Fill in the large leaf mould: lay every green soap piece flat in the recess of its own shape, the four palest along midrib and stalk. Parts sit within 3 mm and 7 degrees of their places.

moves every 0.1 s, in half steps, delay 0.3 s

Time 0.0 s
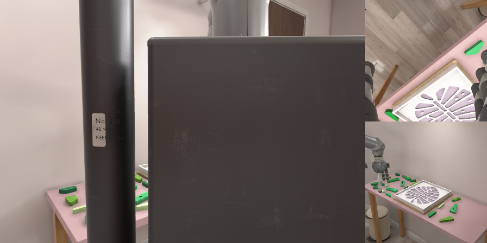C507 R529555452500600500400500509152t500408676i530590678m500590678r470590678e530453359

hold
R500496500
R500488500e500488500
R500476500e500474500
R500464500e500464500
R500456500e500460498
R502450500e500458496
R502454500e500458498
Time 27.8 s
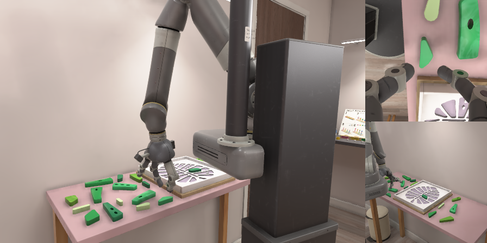C507 R489585459512598513434498575035t500470676i530625657m500528678r470623659e508423433

R500548503497504500500
R499542502
R501530498
R501520498
hold
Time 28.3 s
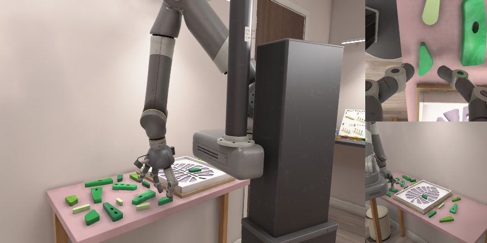C507 R489592459512599512436499577035t500470676i530625657m500528678r470623659e501429436

hold
hold
R500500500
Rt500508500i500501499m500493500r500505495
hold
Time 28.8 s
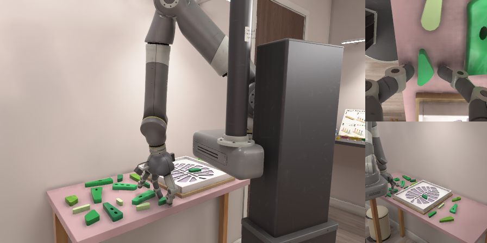C507 R489597459512599512436499577035t500470676i530625657m500528678r470623659e497432436

Rt500507500
hold
Rt500502500m500497499
Rt500503500m500495499
Rt500504500m500494499
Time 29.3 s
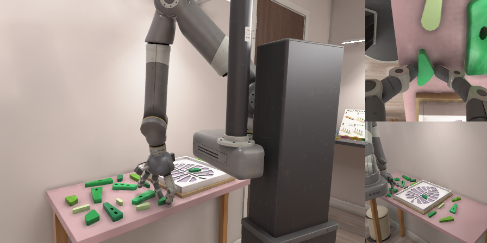C507 R489597459512599512436498577023t500476676i530626656m500522678r470624658e497432436

Rt500505499m500492498
Rm500491498
Rt500505498m500491497
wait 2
R500488500
R502474501
R503450502500504500500
R504430505500510500500
R511416515501526498500
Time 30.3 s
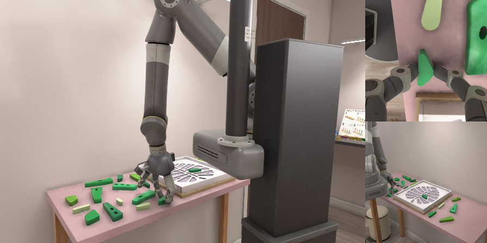C507 R489597459512599512436499577021t500477676i530626656m500521679r470624658e498432436

R520416530501548498500
R527446545500572500500e549472511
R534480555498588499500
R536498559500594497500
R539500558500596497500
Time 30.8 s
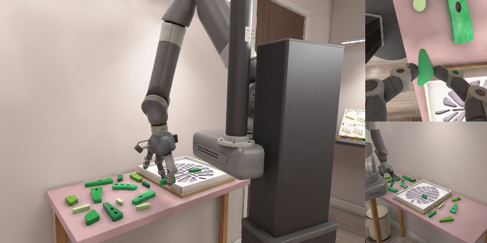C507 R491577462513599510453498588021t500477676i530626656m500521679r470624658e517419436

R542498558501596498500
R541500560501596498500
R539500558500594500500
R539500558502594501500
R542500558503596500500
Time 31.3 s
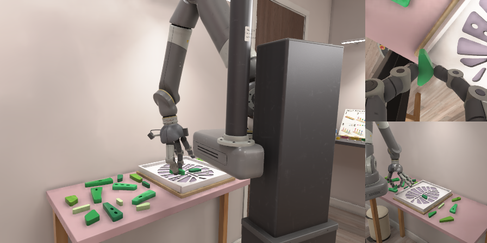C507 R502574478516599495540498592021t500477676i530626656m500521679r470624657e517419444

R543502556501594498500
R538516553500588500500
R533534546500578500500
R524546535501556498500
R515548521503534500500
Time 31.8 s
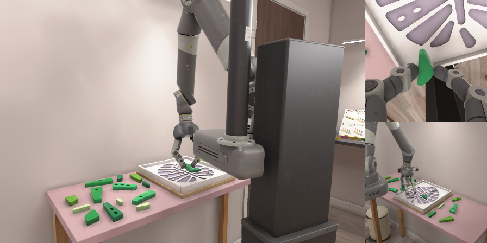C507 R512575493506599484597498523021t500477676i530626656m500521679r470624657e517421455

R508536509502516501500e482526531
R504522501
R500510500
hold
hold
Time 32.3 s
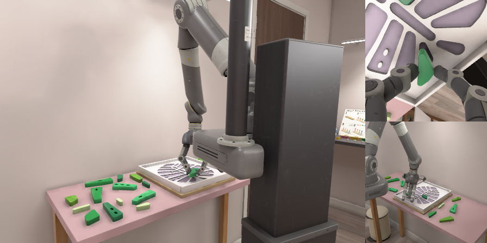C507 R518586501498598483597498475021t500477676i530626656m500521679r470624657e510430469

hold
R498504499499500492500
R496512499498498486500
R496514499498498489500
R498514499499500494500
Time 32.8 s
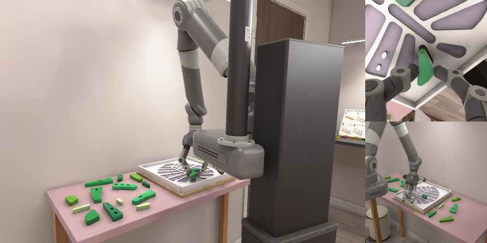C507 R518587502498599483597498476021t500477676i530626656m500521679r470624657e510431470

R502510501
R500508500
hold
hold
Rt500500499m500499499
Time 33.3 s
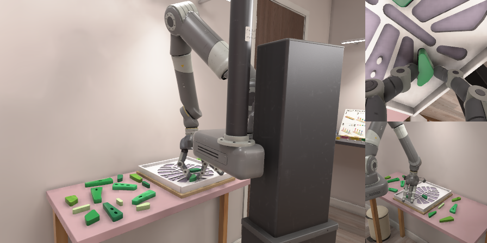C507 R518591501506598482597490476021t500477676i530626656m500521679r470624657e503435468

hold
Rt500493500m500504499
Rt500488500m500506499
Rt500485500m500509500
Rt500495500m500503501
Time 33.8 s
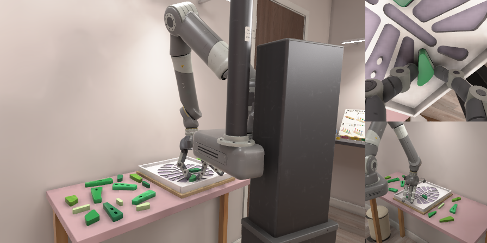C507 R518591501505598482597490476022t500476676i530626656m500522678r470624657e502436469

Rt500502500
Rt500506500m500498500
Rt500505500m500498500
hold
Rt500502500
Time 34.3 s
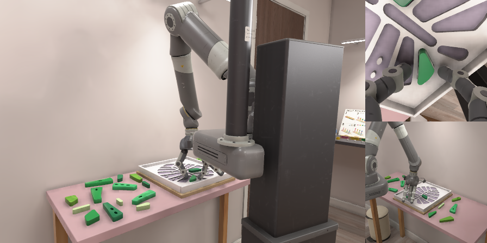C507 R518591501505598482597490476038t500467676i530626656m500528679r470624657e502436469

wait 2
R500480500t500492500i500499501m500509500r500502498
R498458499500498500500t500483500m500517500
R490436490500492500500t500476500m500524500
R475428477501484498500r500502498
R452450454506470499500
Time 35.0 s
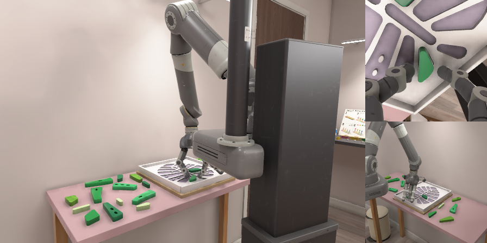C507 R517588501505598482597490476039t500468676i530626656m500530679r470624658e503434468

R430478436507454500500
R416496426509446502500
R409500418510442503500
R408500415509440504500
R408502415508440506500
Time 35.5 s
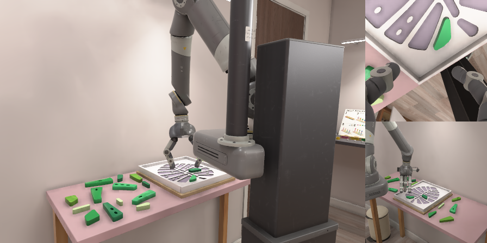C507 R505575490509599489600491504081t500447676i530625656m500551678r470624658e510424449

R409502418507440508500
R410500417506440509500
R410500417505442511500
R412502418505442511500
R409502421503440512500
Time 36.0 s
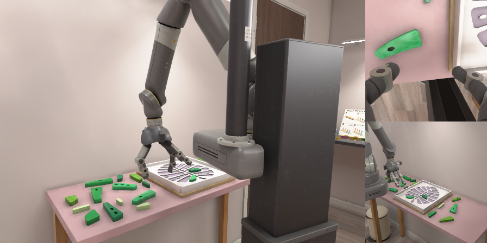C507 R479576468507600503582493557081t500447676i530625656m500551678r470624658e510422430

R409502421502440511500
R410502419501440513500
R412508420499442514500
R417526427497446510500
R425544437497450510500
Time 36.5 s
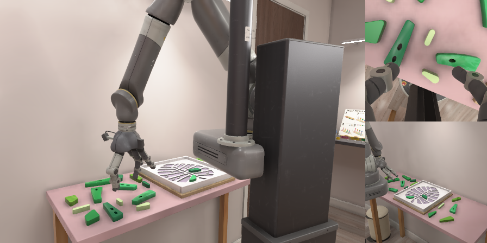C507 R454576445494600507537496593081t500447676i530625657m500551678r470624658e509424420

R444540454497464508500
R467524474496480505500
R488508489496490505500
hold
R500500503
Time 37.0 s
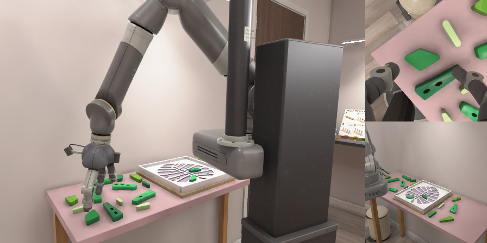C507 R434584427485599501494498600081t500447676i530625657m500551678r470624658e499432420

hold
R502504501
R502522501
R500540500500502500500
R497546500
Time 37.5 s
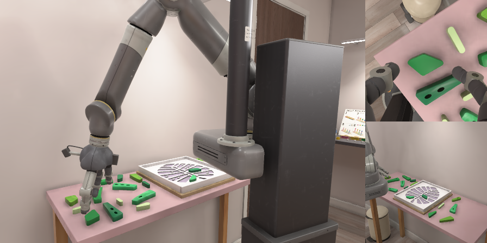C507 R433585426483599499491499600081t500447676i530625657m500551678r470624658e497433422

R500544500
R502532501
R502518501
R500508500
hold
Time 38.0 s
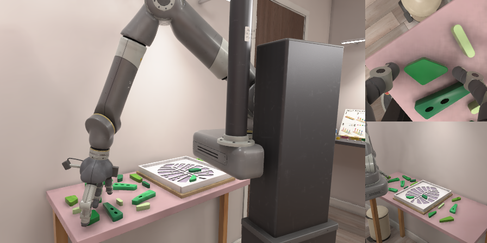C507 R433595426483599500492499600081t500447676i530625657m500551678r470624658e491439423

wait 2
Rt500507500i500501499m500491500r500504496
hold
Rt500506500
Rr500504496
Rt500504500m500496499
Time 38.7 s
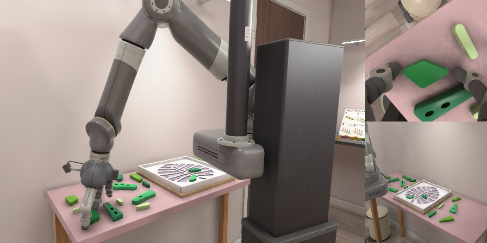C507 R433597427483599500492499600080t500447676i530625656m500550678r470624658e489441423

Rt500505500m500494499
Rt500507500m500492498
Rt500508499m500491498
Rt500508499m500489498
Rt500508499m500488498
hold
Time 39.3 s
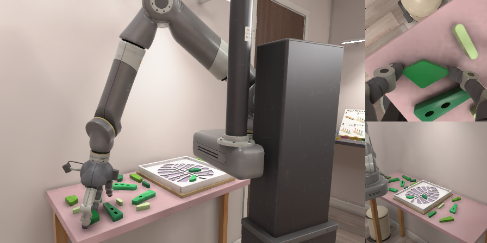C507 R433597427483599500492499600069t500452676i530626656m500544678r470625657e489441423

hold
R502488501
R502474501
R503450502
R506430509501502498500
R515416533501508498500
R526414559500514500500
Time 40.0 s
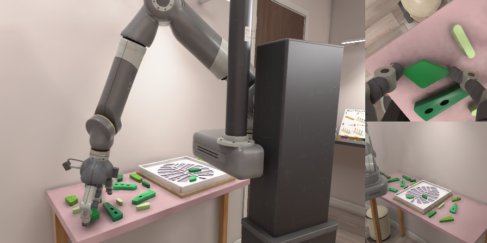C507 R433595427483598500492499600067t500453676i530626656m500544678r470625657e491439423

R537442589498520499500
R546474610498526499500
R548492617500528497500
R550498618501528498500
R552500618500528500500
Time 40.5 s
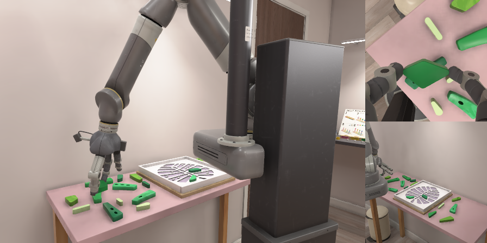C507 R439575439483598501502499600067t500453676i530626656m500544678r470625657e506426427

R552500618500528500500
R550500618501528498500
R551500617501528498500
R551500617500528500500
R551500617500528500500
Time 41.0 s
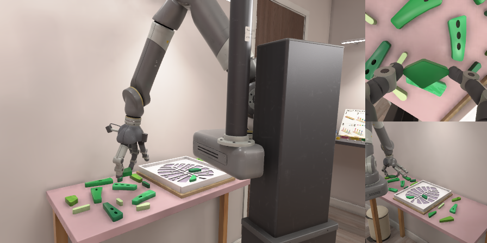C507 R452574472484599505528500596067t500453676i530626656m500544678r470625657e510423442

R551500617501528498500
R549500616503528500500
R551500617502528501500
R551498619500528500500
R550498618500528500500
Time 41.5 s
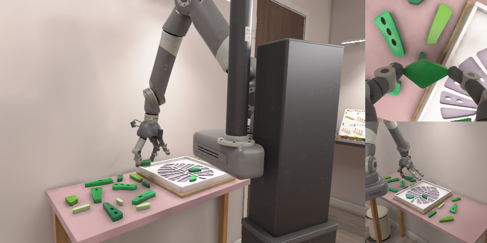C507 R465574501486599508551500586067t500453676i530626656m500544678r470625656e512424456

R549504616500526500500
R547520609501524498500
R542538598503524500500
R531550570502518501500
R519550541502510501500
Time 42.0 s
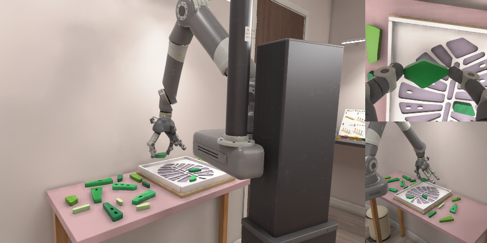C507 R480574537489599511573500568067t500453676i530626656m500544678r470625656e513429472

R507536518
R500522503
R498510499
hold
hold
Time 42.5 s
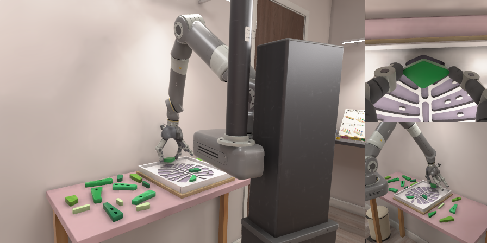C507 R488586554491599513582500557067t500453676i530626656m500544678r470625656e510440486

hold
R500504497500502500500
R500510497
R501512498
R500512500502500501500
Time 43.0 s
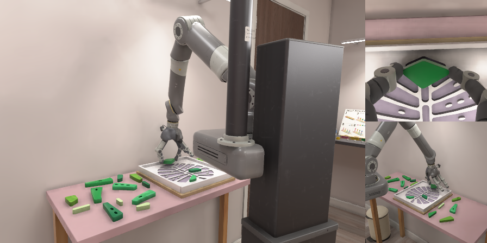C507 R488587554491599514582500557067t500453676i530626656m500544678r470625656e510441486

R500510500
hold
R502502501
hold
hold
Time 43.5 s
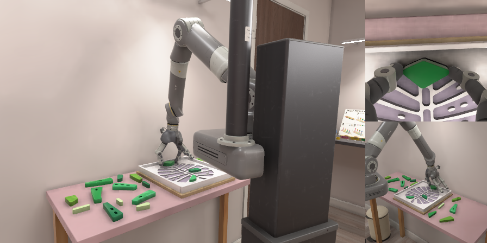C507 R487590553490599514582500557067t500453676i530626656m500544678r470625656e509442488

hold
Rt500489500m500507500
Rt500484499m500511500
Rt500479498m500514499
Rt500492499m500505500
Rt500504500m500497500
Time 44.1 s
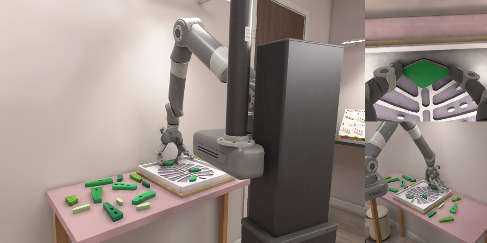C507 R488591554490599514582500557069t500452676i530626656m500544678r470625656e510442488

Rt500510501m500494501
Rm500495501
hold
Rt500503500
Rm500499500
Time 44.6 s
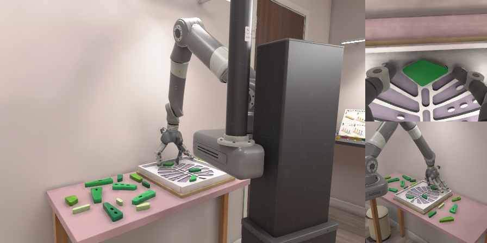C507 R488591554490599514582500557084t500443676i530626656m500551678r470626656e510442488

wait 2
R500480500t500504500i500499501m500496500r500499501
R500458497t500512500m500488500
R492438487500502500500t500512500m500488500
R480432473t500512500m500488500
R461454452498504499500t500510500m500494500
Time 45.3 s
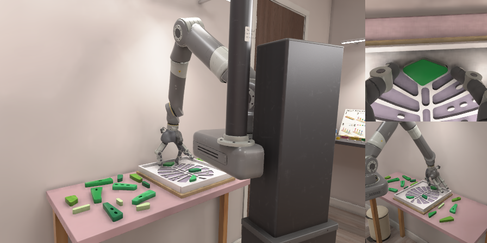C507 R488590554490599514582500557078t500447676i530626656m500549678r470626656e510441487

R445484430498506499500t500505500m500495500
R434500414498506499500t500501500m500499500
R429502408501506498500t500503499i500498502m500492498r500499501
R430502406501506498500t500502500i500499500m500499500r500500499
R427500407500506500500t500504500i500498501m500495499r500499500
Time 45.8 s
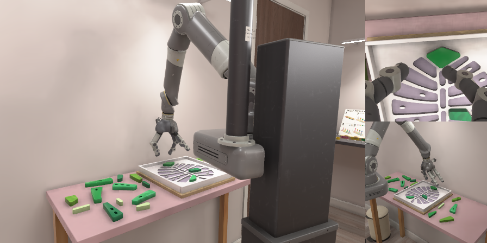C507 R482576546490599514584500554050t500461676i530625656m500535678r470625657e508433473

R428502405500508500500t500501500i500501499m500503500r500501499
R430502406500508500500m500502500r500505496
R428500405498506499500r500505496
R429500408498506499500
R429500408501506498500
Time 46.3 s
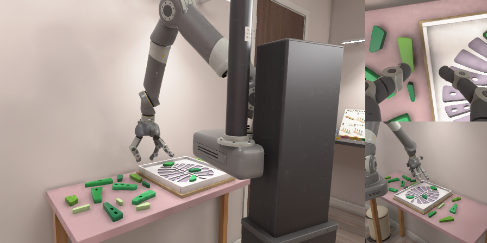C507 R460576518492598515588500548042t500465676i530623658m500530678r470620661e498433452

R427500407501506498500
R428502405500506500500
R430506409500506500500
R436524415500506500500
R442542423500506500500
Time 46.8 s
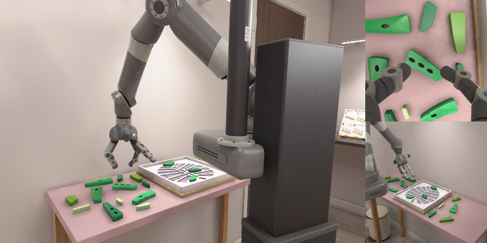C507 R440576491494599516591499542044t500465676i530625657m500532678r470623658e491438430

R457540444
R475524467499502502500
R491508486
hold
hold
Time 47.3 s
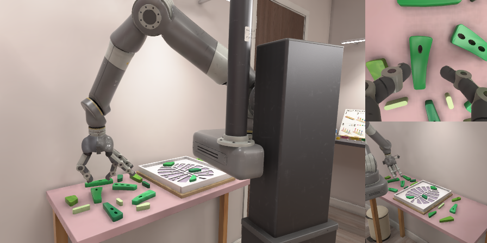C507 R423584470496599517593498537044t500464676i530625657m500532678r470623658e485449414

hold
hold
R500522500
R500544500502498501500
R499550502
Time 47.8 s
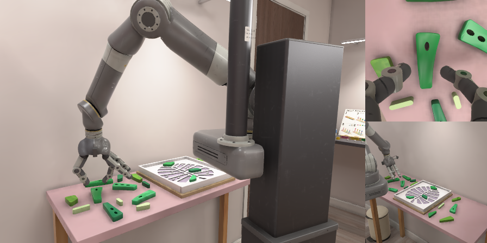C507 R422585468495599516593499536044t500464676i530625657m500532678r470623658e484450414

R502542501
R503532500500500500500
R502520501
hold
R500502500
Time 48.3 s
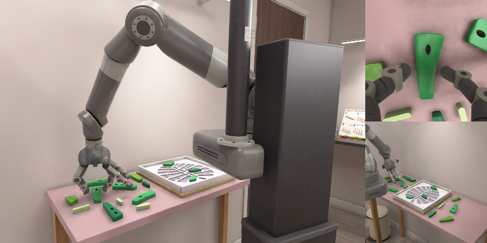C507 R422594468495598517593499537044t500464676i530625657m500532678r470623658e480455415

hold
hold
Rt500501500i500501499m500492500r500504496
Rt500511500
hold
Rr500504496
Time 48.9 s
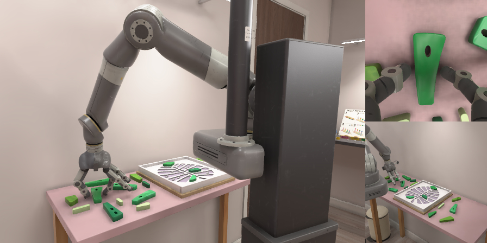C507 R422597468495598517593499537044t500465675i530625657m500532678r470623658e479457415

Rt500505500m500498500
Rm500496500
Rm500494500
Rm500492499
Rm500490498
Rm500490497
Rm500489496
